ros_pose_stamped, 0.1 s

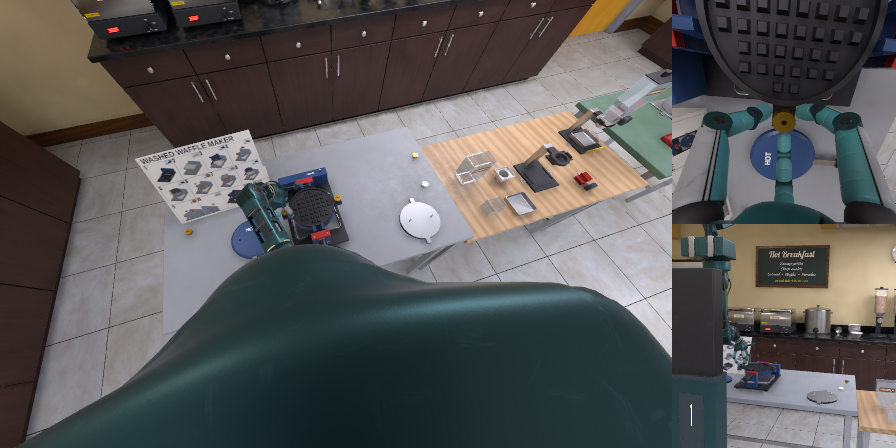R 551 48 134, 0 -15 -99, -91 42 -6, 35, tips 0 -26 153, 22 13 152, -22 13 152. Base. Camera 88 -18 905, 41 -13 -90, -30 -95 0
pose: {position: {x: 0.5507, y: 0.0479, z: 0.1342}, orientation: {x: 0.536, y: -0.841, z: 0.062, w: 0.042}}
gripper: {position: 0.0352}
thumb: {thumb_x: 0.0000, thumb_y: -0.0262, thumb_z: 0.1526}
index: {index_x: 0.0222, index_y: 0.0128, index_z: 0.1525}
middle: {middle_x: -0.0224, middle_y: 0.0129, middle_z: 0.1522}
base: {forward: 0.0000, left: 0.0000, turn_left: 0.000}

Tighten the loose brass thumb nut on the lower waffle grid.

pose: {position: {x: 0.5518, y: 0.0476, z: 0.1321}, orientation: {x: 0.662, y: -0.746, z: 0.057, w: 0.046}}
index: {index_x: 0.0226, index_y: 0.0129, index_z: 0.1526}
middle: {middle_x: -0.0227, middle_y: 0.0130, middle_z: 0.1523}
